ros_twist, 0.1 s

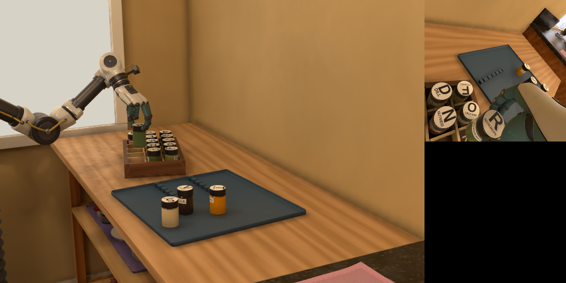R 595 -323 171, 0 0 -100, 30 -96 0, 39, tips 15 21 124, 24 75 126, 7 75 125, -10 43 56, -22 41 51. Base. Camera -320 -2044 637, 56 79 -26, 81 -58 -1

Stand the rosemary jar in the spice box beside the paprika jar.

twist: {linear: {x: 0.101, y: 0.245, z: 0.001}, angular: {x: -0.01, y: 0.01, z: -0.19}}
gripper: {position: 0.024}
thumb: {thumb_x: 0.000, thumb_y: 0.000, thumb_z: 0.000}
index: {index_x: 0.000, index_y: 0.000, index_z: 0.000}
middle: {middle_x: 0.000, middle_y: 0.010, middle_z: 0.001}
ring: {ring_x: 0.000, ring_y: 0.000, ring_z: 0.000}
little: {little_x: 0.000, little_y: 0.000, little_z: 0.000}
cmd_vel: {linear: {x: 0.000, y: 0.000}, angular: {z: 0.00}}
